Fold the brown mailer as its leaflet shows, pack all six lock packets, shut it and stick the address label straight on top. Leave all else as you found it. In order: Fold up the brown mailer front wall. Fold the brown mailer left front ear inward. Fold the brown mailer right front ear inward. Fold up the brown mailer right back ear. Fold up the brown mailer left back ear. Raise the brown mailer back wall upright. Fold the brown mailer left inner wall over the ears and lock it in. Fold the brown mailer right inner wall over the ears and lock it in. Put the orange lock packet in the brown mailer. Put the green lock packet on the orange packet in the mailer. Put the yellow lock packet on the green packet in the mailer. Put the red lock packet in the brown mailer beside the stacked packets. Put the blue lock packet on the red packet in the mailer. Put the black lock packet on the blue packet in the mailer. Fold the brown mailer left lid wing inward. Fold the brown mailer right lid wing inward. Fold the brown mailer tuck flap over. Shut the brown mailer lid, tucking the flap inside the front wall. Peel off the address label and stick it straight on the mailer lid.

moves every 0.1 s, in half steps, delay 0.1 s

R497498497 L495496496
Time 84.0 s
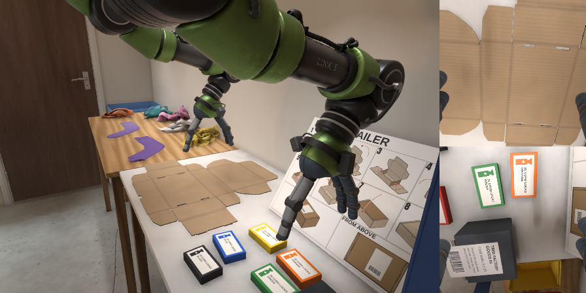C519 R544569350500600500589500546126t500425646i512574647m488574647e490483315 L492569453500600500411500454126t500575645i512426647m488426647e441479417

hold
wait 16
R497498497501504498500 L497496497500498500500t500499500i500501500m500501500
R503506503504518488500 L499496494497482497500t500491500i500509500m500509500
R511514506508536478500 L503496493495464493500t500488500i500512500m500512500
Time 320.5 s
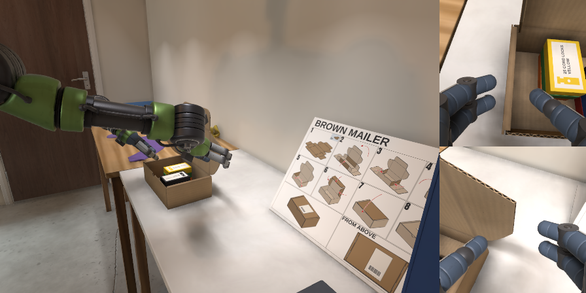C519 R498575432549562561582490444052t500465645i512533646m488534646e410509357 L440588479557574535552500415034t500526646i512475647m488475647e330507441

hold
L496498499
hold
hold
L509528508t500495500i500504500m500504500
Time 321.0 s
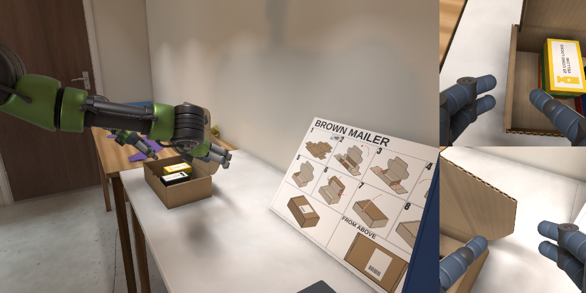C519 R498575432549562561582490444052t500465645i512533646m488534646e410509357 L439588479557574535552500415034t500526646i512475647m488475647e329507441

L519554518i500505500m500505500
L525568521t500495500i500505500m500505500
R499498501 L525562518t500495500i500505500m500505500
L516542512t500495500i500505500m500505500
R497498500 L509522505t500495500i500505500m500505500
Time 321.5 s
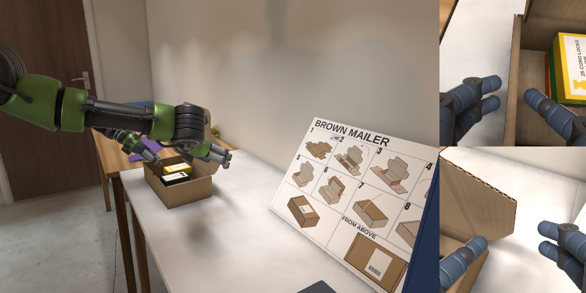C519 R498575432549562561582490444052t500465645i512533646m488534646e410509357 L443597482557574535552500415022t500519646i512481647m488481647e337508444

Lt500495500i500505500m500505500
R496498499 L499502499t500495500i500505500m500505500
Lt500495500i500505500m500505500
R497500500 Lt500495500i500506500m500505500
Lt500499500i500506500m500505500
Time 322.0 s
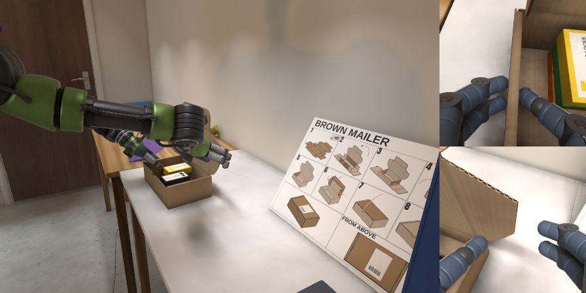C519 R498575432549562561582490444052t500465645i512533646m488534646e410509357 L444599483557574535552500415008t500513646i512487647m488488647e340509446

R497500500 Lt500490496i500508497m500507497
L500506500t500480490i500515493m500514493
R497498503 L500514500t500473483i500520488m500520489
R498498517 L499520499t500474484i500520489
R497500533 L499526499m500520490
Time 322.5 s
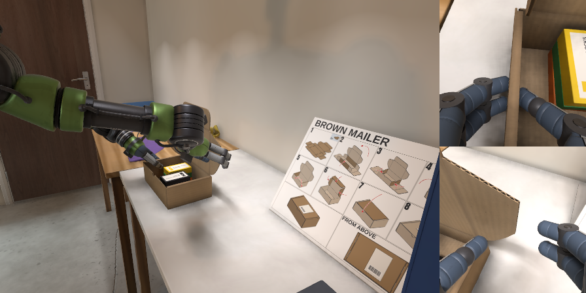C519 R498575433550562561582490444052t500465645i512533646m488534646e410509357 L444600483557574535552500415003t500510644i512490646m488490646e340509446

R488500541 L496526499t500476487m500520491
R477500539 Lt500475486
R457500522503502500500
R441500504506504503500
R428500495510506504500
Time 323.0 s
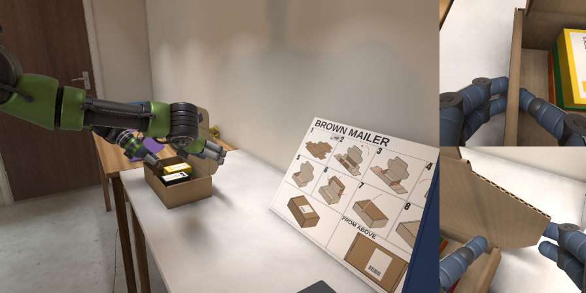C519 R493575439550562561582490443052t500465645i512534646m488534646e410508358 L444600483558573536552500415003t500509644i512489645m488490645e341509446

R424498499514510505500
R417496526523518511500i500498500m500497500
R417492556530524515500i500496500
R434490587533526515500m500493500
R462490604531522510500i500493500m500493501
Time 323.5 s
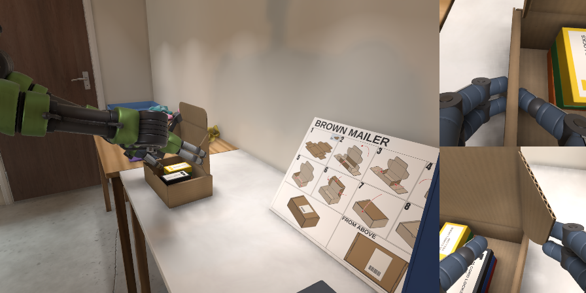C519 R478574442553557563575502434056t500465645i512539647m488537646e398509351 L444600483558573536553500415003t500509644i512489646m488489645e341509446

R499494609524514504500i500492500
R528498604517506497500i500493500
R549506594i500494499m500501500
R556510578
R545510554m500502500
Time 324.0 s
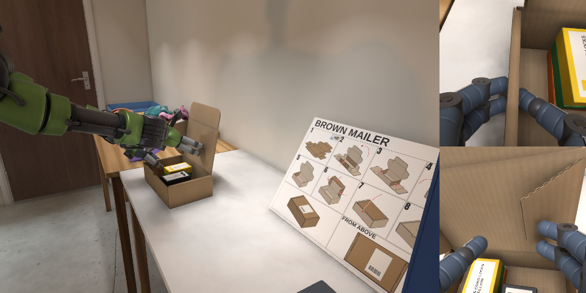C519 R480573461558549565569513429050t500465646i512533647m488532647e405509356 L444600483558573536553500415003t500509644i512489645m488489645e341509446

R523506525i500498500m500502500
R480496475499498504500
R442488428496498507500i500500501
R439488390493500513500i500502501
R457490371489500517500
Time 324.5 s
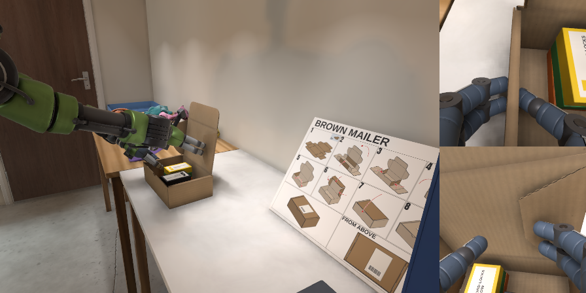C519 R478573460556550565570513430050t500465646i512530646m488534647e407509358 L444600483558573536552500415003t500509644i512489645m488489645e341509446

R470496372486500523500i500503500
R473492389479498522500i500503500
R490462438463484498500
R514422488445466470500
R535396530435452447500
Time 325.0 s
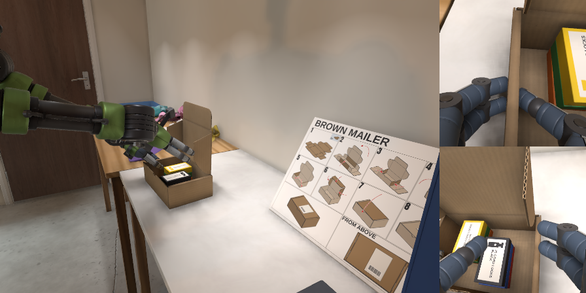C519 R472569439549563560572510431052t500465646i512534647m488534647e392508346 L444600483558573536553500415003t500509644i512489645m488489645e341509446

R541390550428446434500
R536400564426444430500
R527410573425444428500
R523420583425444428500
R524424594425444428500
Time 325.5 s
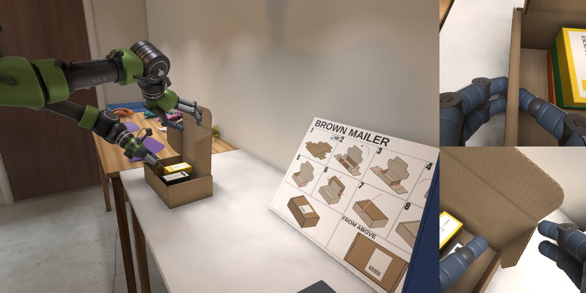C519 R478550449558565549581449471052t500465646i512534647m488534647e401509352 L444600483558573536553500415003t500509644i512489645m488489645e341509446

R530424605426442430500
R533428608430446434500
R526446583448460450500
R515468551
hold
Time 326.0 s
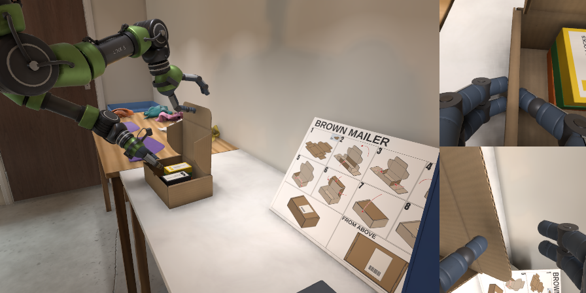C519 R484537468569558543552419526052t500465646i512534647m488534647e414507373 L444600483558573536553500415003t500509644i512489645m488489645e341509446

hold
hold
hold
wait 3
R504502501
hold
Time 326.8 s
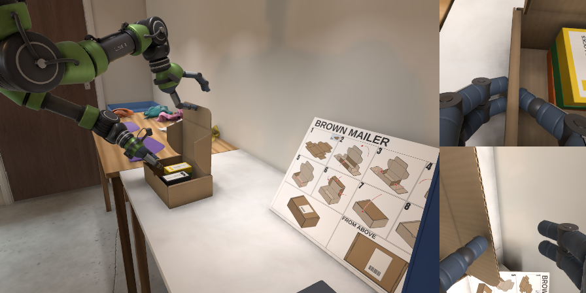C519 R484535469570557543549418530052t500465646i512534647m488534647e415506376 L444600483558573536553500415003t500509644i512489645m488489645e341509446

hold
R501502501
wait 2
R496528502497498503500t500505500i500495500m500495500
R492554500496496507500
R493572499492496512500t500505500i500495500m500495500
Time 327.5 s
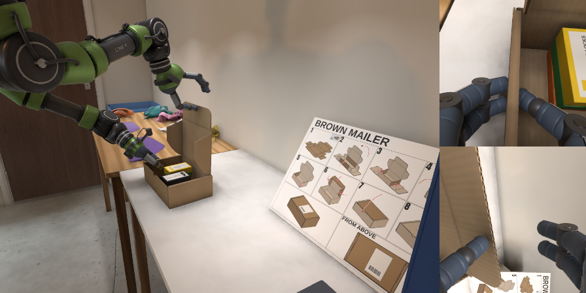C519 R484537469569558543549419531048t500467646i512532647m488532647e415506376 L444600483558573536553500415003t500509644i512489645m488489645e341509446

R496570499493498513500t500505500i500495500m500494500
R499554499493500510500t500505500i500495500m500494500
R499538499t500505500i500495500m500494500
Rt500505500i500495500m500494500
Rt500505500i500495500m500494500
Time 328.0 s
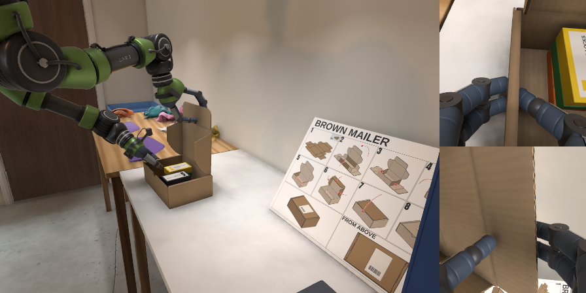C519 R483548468565564541554423534033t500475646i512525647m488524647e415506376 L444600483558573536553500415003t500509644i512489645m488489645e341509446

R499504499500500500500t500505500i500495500m500494500
R496502499501500499500t500505500i500495500m500494500
R494502497503500497500t500505500i500495500m500494500
R494502497504500496500t500505500i500494500m500494500
R493502496503500494500t500505500i500494500m500494500
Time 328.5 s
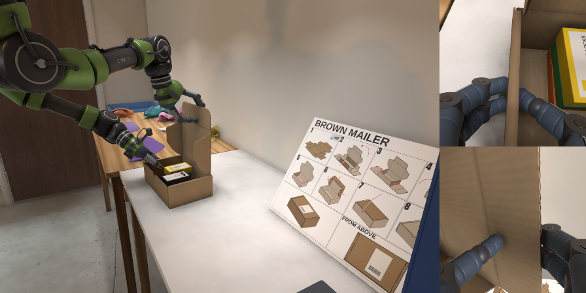C519 R482549468566563541553422534018t500482646i512518647m488516647e415506375 L444600483558573536552500415003t500509644i512489645m488489645e341509446

R491504495504500493500t500500499i500494500m500499499
R486506492504500493500t500502500i500499500m500497499
R481508488507500490500t500511495i500493497m500490496
R478510488512500481500t500521490i500485493m500483493
R481514488518500473500t500526486i500480490m500478490
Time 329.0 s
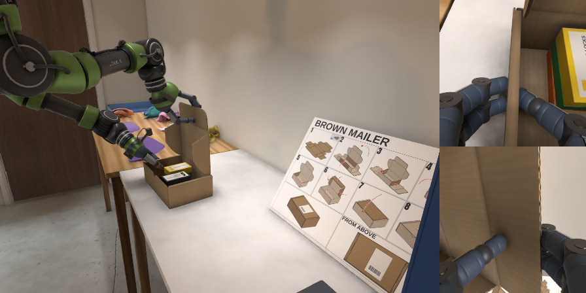C519 R479549466569558543549419531008t500487644i512512646m488512646e412507372 L444600483558573536553500415003t500509644i512489645m488489645e341509446

R483520489524500460500t500520489
R486524489533500448500t500518491
R486530489539500435500t500517492i500483492
R486536489546500428500t500516492
R487538490545498430500m500481491
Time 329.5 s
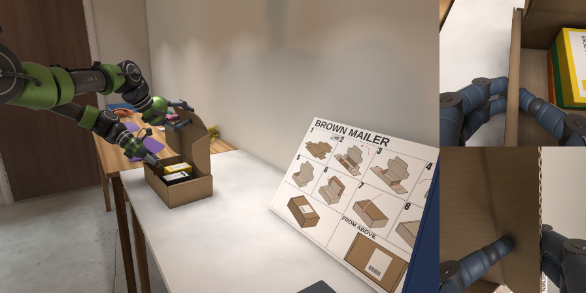C519 R476552464582526550522403514000t500493641i512510645m488510645e406509360 L444600483558573536553500415003t500509644i512489645m488489645e341509447

R488538492541496437500
R490536493535496445500
R491530497526496461500t500514493
hold
hold
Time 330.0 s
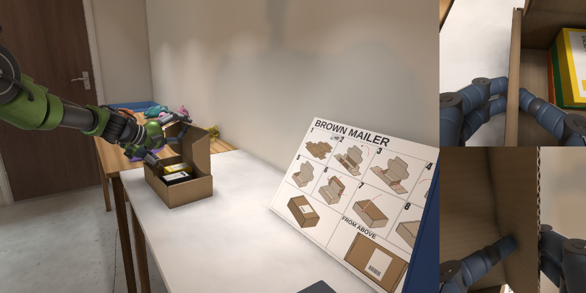C519 R474556463583480552483402490000t500495641i512510645m488509645e405509359 L444600483558573536552500415003t500509644i512489645m488489645e341509447

R501508501503498497500t500512494i500482491m500481490
hold
hold
hold
R493500496503500497500t500509496i500486493m500484493
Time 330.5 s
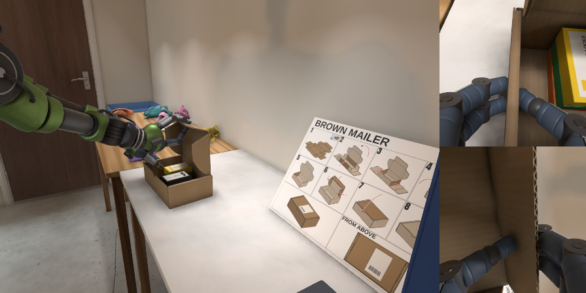C519 R474557463582477552481403488000t500495641i512509645m488509645e405509360 L444600483558573536553500415003t500509644i512489645m488489645e341509447

R484496491505500491500t500504499i500494498m500494498
R481500488509500484500t500499500i500501500m500501500
R484508491512500481500t500498500i500502500m500502500
R489514495512500481500t500497499i500502499m500502499
R493518499511500486500t500496500i500503499m500503499
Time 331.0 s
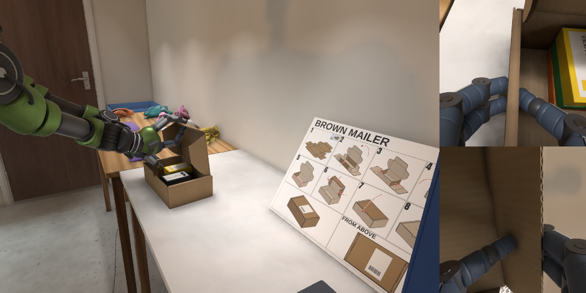C519 R471557461580469551473405483002t500493641i512513646m488512646e405509360 L444600483558573536553500415003t500509644i512489645m488489645e341509446

R497524500t500487503i500509500m500509500
R500528503t500487504i500510501m500510500
R504534504499500501500t500489503i500509501m500509500
R507536504494500506500t500494502i500506501m500506500
R510544507489500514500
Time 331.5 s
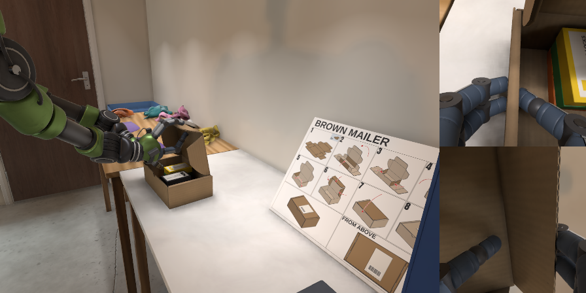C519 R470561461579463550469407480030t500479645i512526646m488526646e407508366 L444600483558573536553500415003t500509644i512489645m488489645e341509446

R512550508484500523500t500498501
R517552511478500532500i500496500m500496500
R523550514477500536500i500492499m500492499
R529542516477500539500i500489499m500489499
R533532520477500539500i500487498m500487499
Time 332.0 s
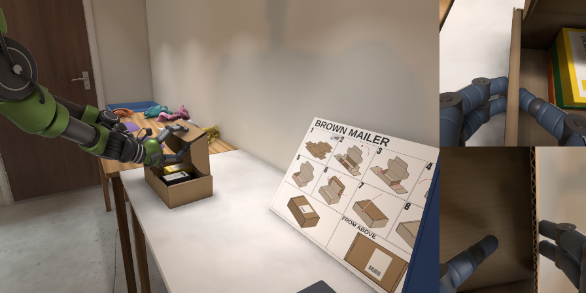C519 R473569462583482553485402491039t500476646i512533648m488532647e407508367 L444600483558573536553500415003t500509644i512489645m488489645e341509447

R535524522478500537500i500486498m500486499
R535518525480498533500i500487497m500488498
R526512519485498524500i500490498m500490498
R512506511i500492498
R480492489499500501500
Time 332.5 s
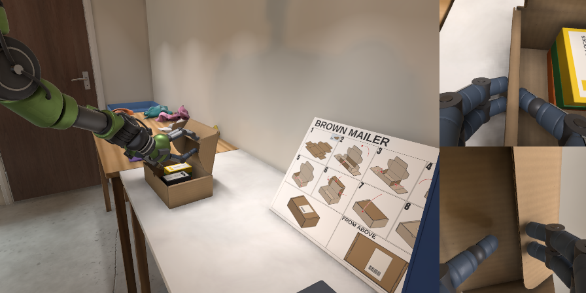C519 R479574466584507553506400504027t500476646i512521646m488521646e408508368 L444600483558573536553500415003t500509644i512489645m488489645e341509446

R451476470504500493500i500496499m500496499
R438458461511500486500i500499499m500498499
R435444461511500483500m500500499
R430444455511500486500i500501500m500501500
R424450452i500503501m500502501
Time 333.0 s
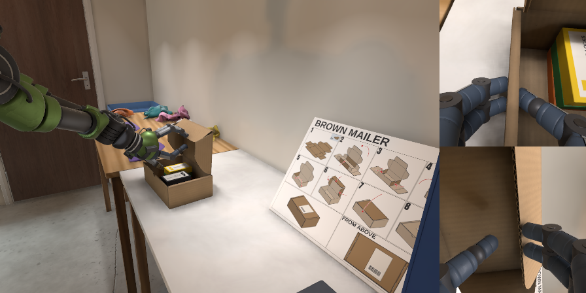C519 R470567460584500554500400500024t500476646i512518645m488518645e405509359 L444600483558573536552500415003t500509644i512489645m488489645e341509446

R438468461i500503501m500503501
Ri500504501m500504501
R486492492i500503501
hold
hold
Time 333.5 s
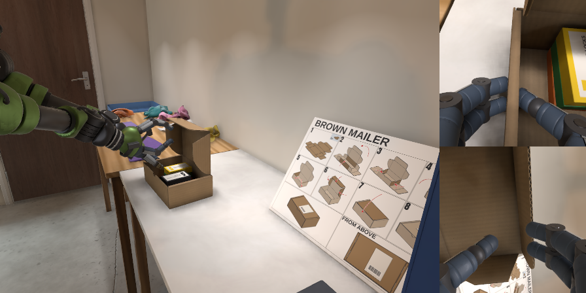C519 R460562454584497553497400498029t500476646i512522646m488522646e403509348 L444600483558573536553500415003t500509644i512489645m488489645e341509447

hold
R486486498504500510500 L496514499497498503500t500481491i500516494m500516494
R476468496515502522500 L496506499497496503500t500493497i500506498m500506498
R487444507529504545500 L497500500t500501500i500499500m500499500
R512428522541508564500 L497494500t500502500i500498500m500498500
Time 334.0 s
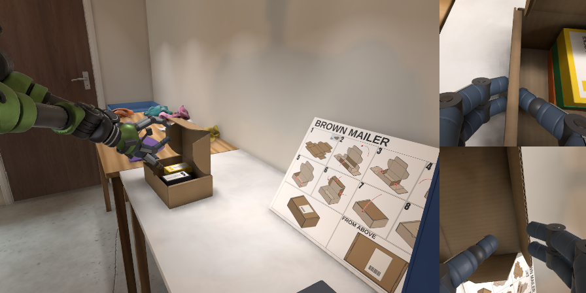C519 R458559454585500553504400494029t500476646i512522646m488522647e403508345 L444600483557574536554500416005t500510644i512489646m488489646e341509446

R536416537550508578500 Lt500503500i500497500m500497500
R551414545556508586500 L494486497t500503500i500496500m500496500
R559428548560508590500 L483458486t500510500i500491500m500491500
R564450549562508592500 L468426473504502501500t500511501
R569478549562508592500 L462418447520516508500t500508501i500494501m500494501
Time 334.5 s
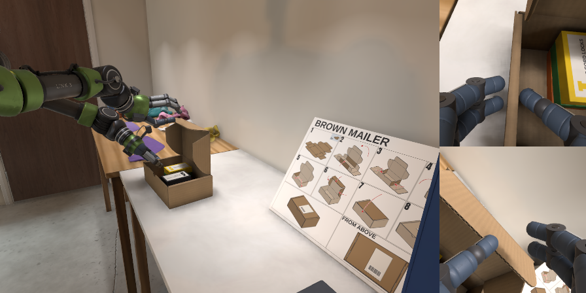C519 R466546461580528552552424461029t500476646i512522647m488522647e400508344 L443597482556575536554500416019t500518644i512482646m488482646e339509445

R573502548562510592500 L463428426541534514500m500497501
R579522547562510592500 L472454413559550523500
R580532546559510589500 L482478411571560526500i500499500m500499500
R560524532546506565500 L489500415576566528500
R534512519 L495516421580568529500
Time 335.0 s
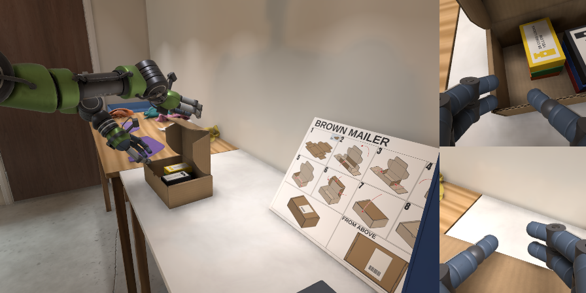C519 R480549471560549564577486438029t500476646i512522647m488522647e405509357 L437586468558569544528533410029t500524645i512477647m488478647e324506443

R513502507 L498526426580570529500
L501532429581568530500
L502538431581568530500
L507544432579566530500
L515552437569558527500
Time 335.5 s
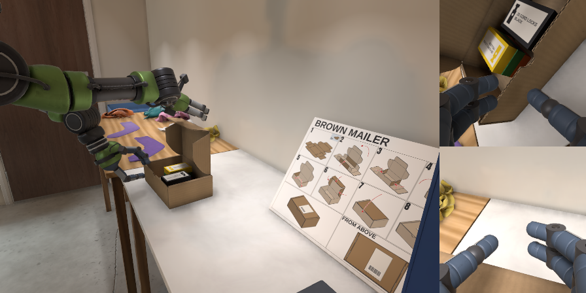C519 R483550472555550567578500437029t500476646i512522647m488522647e409509361 L437592454567556549480577439029t500524645i512477647m488477647e327507452

L524556446556548523500
L522544463536530515500
hold
hold
hold
